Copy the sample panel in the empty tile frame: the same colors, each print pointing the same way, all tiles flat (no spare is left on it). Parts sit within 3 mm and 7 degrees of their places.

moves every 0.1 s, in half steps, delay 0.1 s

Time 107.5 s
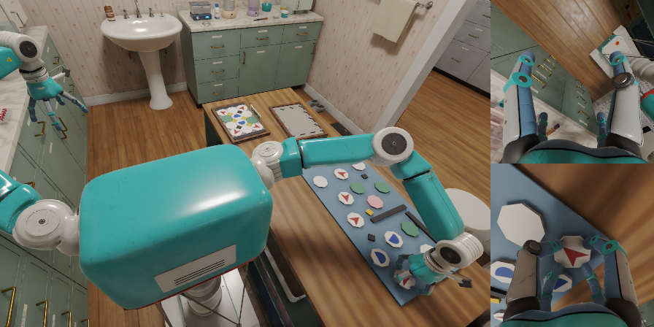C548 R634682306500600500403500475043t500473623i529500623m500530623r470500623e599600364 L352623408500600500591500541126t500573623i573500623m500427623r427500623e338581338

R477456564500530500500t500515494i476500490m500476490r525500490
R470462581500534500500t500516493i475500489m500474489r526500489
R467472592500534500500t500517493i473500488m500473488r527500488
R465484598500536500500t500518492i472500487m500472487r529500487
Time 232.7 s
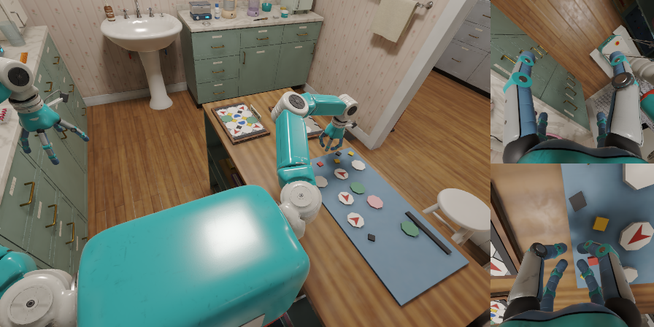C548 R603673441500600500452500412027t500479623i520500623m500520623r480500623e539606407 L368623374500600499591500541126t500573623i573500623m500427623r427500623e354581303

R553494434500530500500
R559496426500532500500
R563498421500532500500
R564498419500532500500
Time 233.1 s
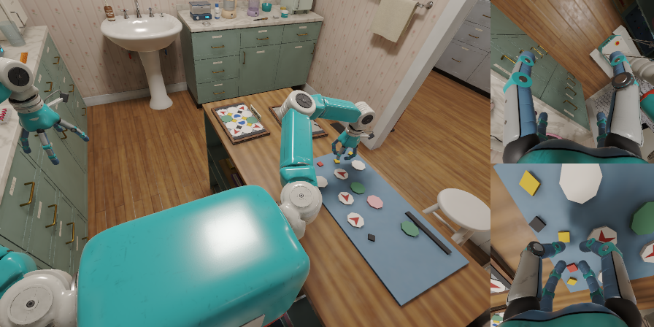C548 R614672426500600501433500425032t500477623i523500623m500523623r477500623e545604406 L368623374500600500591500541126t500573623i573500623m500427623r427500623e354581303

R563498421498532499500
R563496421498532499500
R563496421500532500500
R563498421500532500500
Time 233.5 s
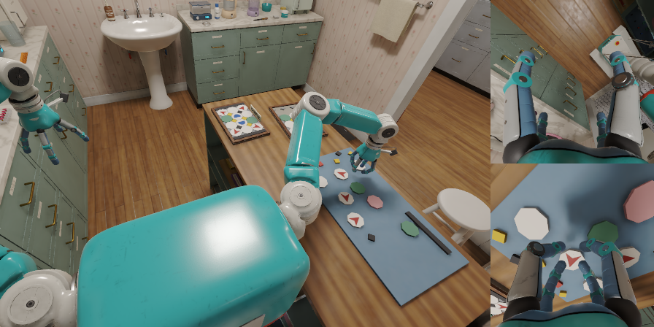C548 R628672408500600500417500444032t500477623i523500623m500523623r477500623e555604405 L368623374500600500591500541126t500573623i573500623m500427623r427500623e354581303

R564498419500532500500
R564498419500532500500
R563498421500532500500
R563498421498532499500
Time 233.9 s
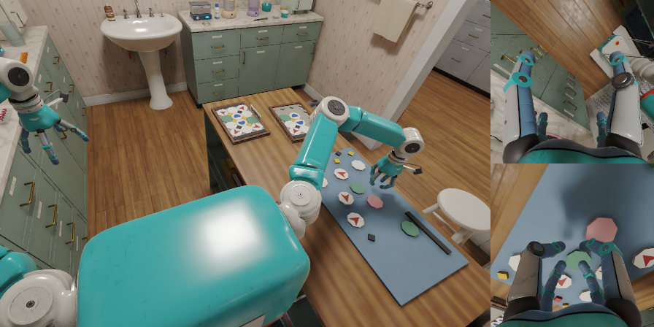C548 R642672390499600500406500466032t500477623i523500623m500523623r477500623e569604400 L368623374500600500591500541126t500573623i573500623m500427623r427500623e354581303

R563498421499532498500
R563498421501532498500
R563498421500532500500
R563498421500532500500
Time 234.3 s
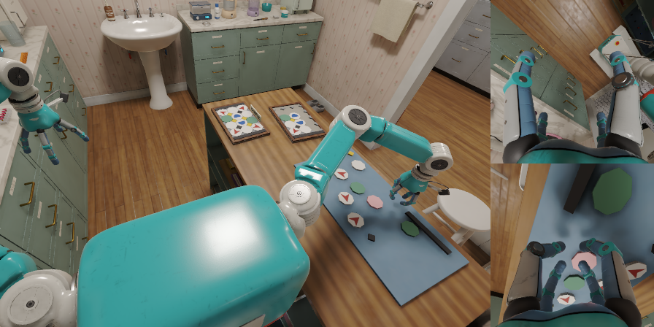C548 R655672373500600500400500490032t500477623i523500623m500523623r477500623e584606393 L368623374500600500591500541126t500573623i573500623m500427623r427500623e354581303

R562500422500532500500
R559510426500532500500
R554524430500532500500
R544526444500530500500
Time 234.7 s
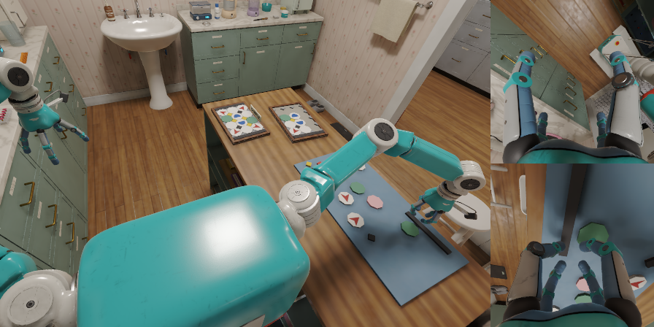C548 R669674356499600500401499515032t500477623i523500623m500523623r477500623e599607379 L368623374501600500591500541126t500573623i573500623m500427623r427500623e354581303

R532520462499526498500
R519514477499518498500e521492464
R510508486500510500500e512490474
Re506494487
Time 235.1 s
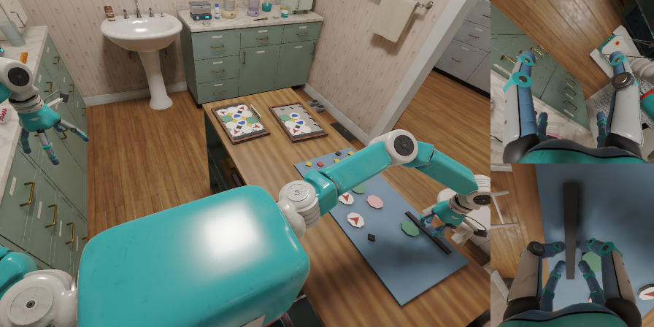C548 R675679348500600500405500532032t500477623i523500623m500523623r477500623e607606368 L368623374500600500591500541126t500573623i573500623m500427623r427500623e354581303

hold
hold
hold
R502498499
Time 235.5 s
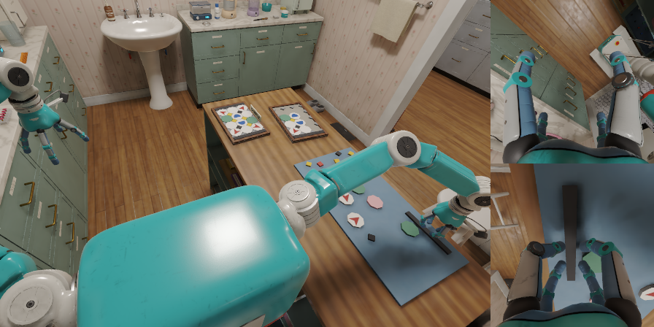C548 R675679348500600500405500533032t500477623i523500623m500523623r477500623e608605366 L368623374500600500591500541126t500573623i573500623m500427623r427500623e354581303

hold
hold
hold
hold
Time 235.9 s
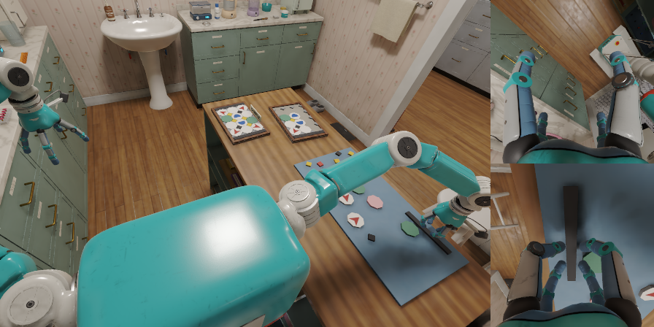C548 R675679348500600500405500533032t500477623i523500623m500523623r477500623e608605366 L368623374500600500591500541126t500573623i573500623m500427623r427500623e354581303

hold
R498500499
R498502499
hold
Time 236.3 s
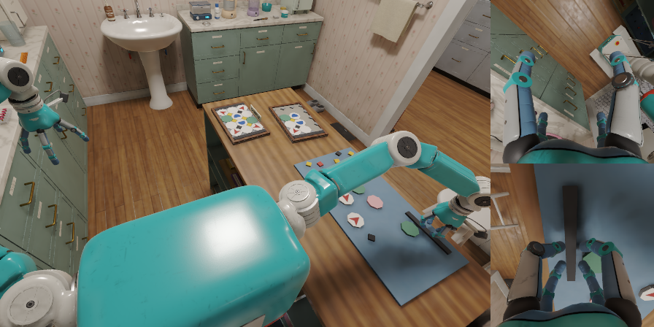C548 R675679348500600500405500532032t500477623i523500623m500523623r477500623e608605366 L368623374500600500591500541126t500573623i573500623m500427623r427500623e354581303

hold
hold
R502504499
R502512499
R502514499
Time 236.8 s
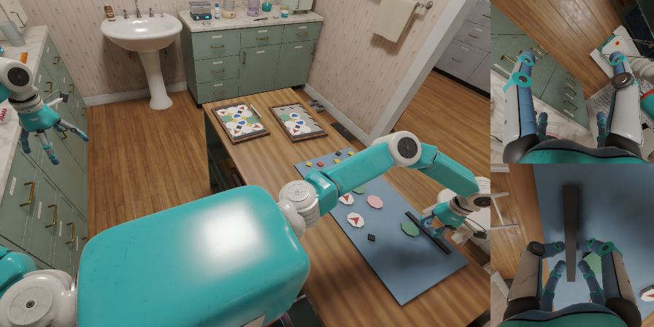C548 R675680348500600500405500532032t500477623i523500623m500523623r477500623e608605365 L368623374500600500591500541126t500573623i573500623m500427623r427500623e354581303

R502514499t500504500i497500500m500496500r505500500e504496487
R501510498t500510500i490500500m500495500e501492488
R500504500t500505500m500495500r505500500e500494494
R500500500t500505500i495500500m500495500r506500500e499496498
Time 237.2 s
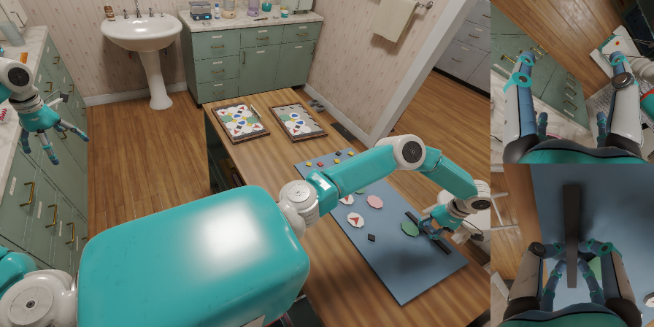C548 R676683348500600500405500533027t500480623i521500623m500521623r480500623e609604363 L368623373500600500591500541126t500573623i573500623m500427623r427500623e354581303

Ri499500500m500495500r506500500e501498496
R501502498501500498500t500501500i497500499m500498500r502500499
Rt500506497i490500496m500492496r509500495
R500504500t500511494i483500491m500485491r517500490e502494494
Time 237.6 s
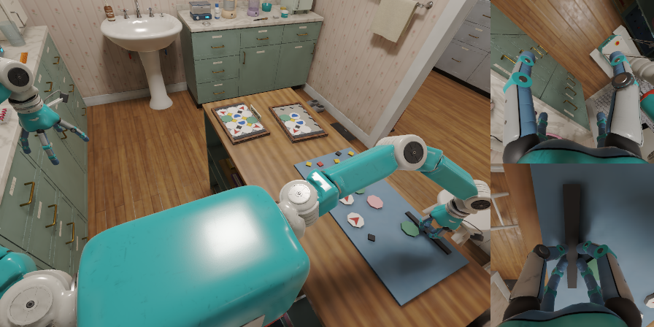C548 R676683348500600500405500533021t500483624i518500624m500518624r482500625e609604363 L368623373500600500591500541126t500573623i573500623m500427623r427500623e354581303

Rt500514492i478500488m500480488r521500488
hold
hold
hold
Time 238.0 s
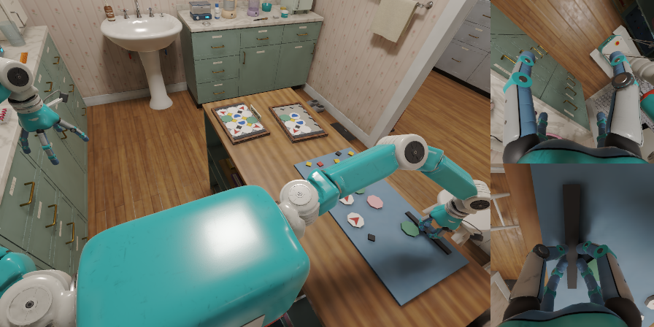C548 R676684348501600500405501533021t500483623i517500624m500518623r481500624e609603362 L368623374500600500591500541126t500573623i573500623m500427623r427500623e354581303

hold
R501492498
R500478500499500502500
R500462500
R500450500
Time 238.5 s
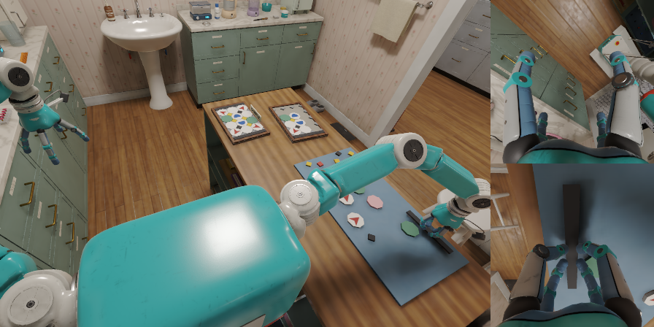C548 R676681348500600500405500533021t500483623i517500624m500518623r481500624e609603363 L368623374500600500591500541126t500573623i573500623m500427623r427500623e354581303

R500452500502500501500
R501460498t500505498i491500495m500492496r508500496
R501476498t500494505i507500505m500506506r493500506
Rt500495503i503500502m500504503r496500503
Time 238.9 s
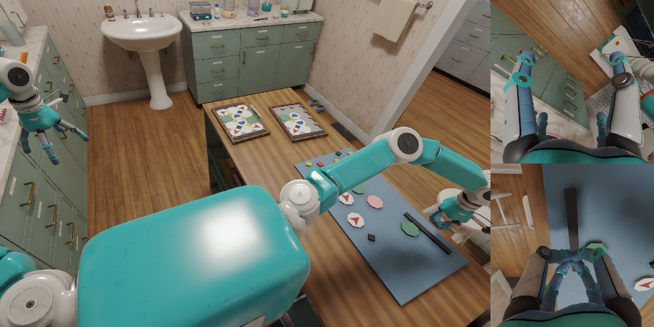C548 R676672348500600500405500533001t500492619i506500619m500507618r493500618e607602366 L368623374500600500591500541126t500573623i573500623m500427623r427500623e354581303

Rt500494503i507500504m500507504r493500504
Rt500496501i506500502m500505502r495500502
R500520494500494500500t500489501i514500502m500512502r488500502
R500550487500486500500m500510501
